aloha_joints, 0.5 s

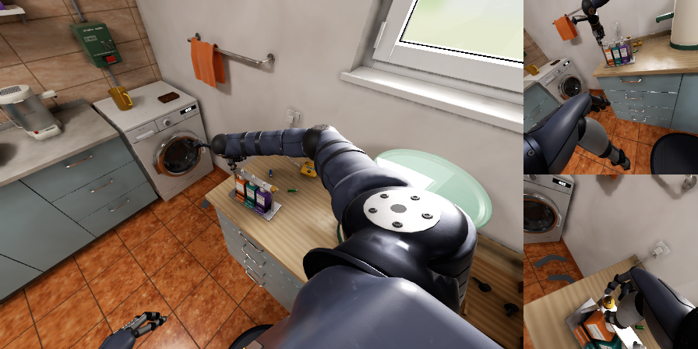R joints 64 45 -82 73 37 -75 96, 632 -394 174, 0 0 -100, 55 -83 0, 15, tips 6 25 124, 23 66 126, 7 45 69, -10 42 62, -22 41 56. L joints -21 14 -1 125 53 -79 -33, 304 120 145, -18 -29 -94, -66 74 -10, 96, tips 15 12 123, 21 -106 124, 4 -106 125, -13 -107 122, -28 -104 102. Torso joints 926. Base. Head -44 47. Camera 107 -55 777, 49 -47 -73, -69 -72 0
[-0.359, 0.251, -0.015, 2.184, 0.927, -1.376, -0.571, 1.00, 0.015, 0.012, 0.123, 0.021, -0.106, 0.124, 0.004, -0.106, 0.125, -0.013, -0.107, 0.122, -0.028, -0.104, 0.102, 1.109, 0.785, -1.434, 1.279, 0.643, -1.301, 1.679, 0.16, 0.006, 0.025, 0.124, 0.023, 0.066, 0.126, 0.007, 0.045, 0.069, -0.010, 0.042, 0.062, -0.022, 0.041, 0.056, 0.926, 0.000, 0.000, 0.000, -0.766, 0.821]

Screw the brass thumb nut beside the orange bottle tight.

[-0.357, 0.250, -0.016, 2.183, 0.927, -1.376, -0.570, 1.00, 0.015, 0.012, 0.123, 0.021, -0.106, 0.124, 0.004, -0.106, 0.125, -0.013, -0.107, 0.122, -0.028, -0.104, 0.102, 1.109, 0.783, -1.434, 1.276, 0.643, -1.300, 1.678, 0.00, 0.009, 0.043, 0.123, 0.024, 0.047, 0.123, 0.007, 0.045, 0.069, -0.010, 0.042, 0.062, -0.021, 0.041, 0.055, 0.926, 0.000, 0.000, 0.000, -0.766, 0.821]
